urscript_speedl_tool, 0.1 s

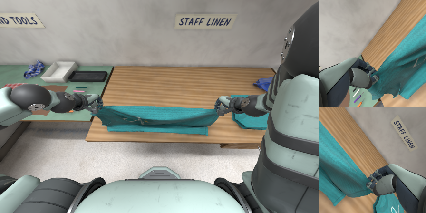R 289 456 295, -1 100 0, 2 0 100, 0, tips 14 37 102, 19 49 105, 3 49 105, -11 45 102. L -303 456 310, 0 100 1, -2 1 -100, 1, tips 14 -37 102, 17 -52 105, 3 -50 105, -11 -46 102. Base. Head 0 55. Camera 1491, 0 82 57, 100 0 0

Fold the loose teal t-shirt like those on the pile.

speedl(in_tool([-0.001, -0.012, -0.009, 0.00, 0.00, 0.00]), a=5) # right
rq_move(254) # right
set_thumb([0.000, 0.000, 0.000]) # right
set_index([0.000, 0.000, 0.000]) # right
set_middle([0.000, 0.000, 0.000]) # right
set_ring([0.000, 0.000, 0.000]) # right
speedl(in_tool([-0.008, 0.023, -0.008, 0.00, 0.00, 0.00]), a=5) # left
rq_move(255) # left
set_thumb([0.000, 0.000, 0.000]) # left
set_index([0.000, 0.000, 0.000]) # left
set_middle([0.000, 0.000, 0.000]) # left
set_ring([0.000, 0.000, 0.000]) # left
set_base([0.000, 0.000, 0.00])
set_head([0.00, 0.00])
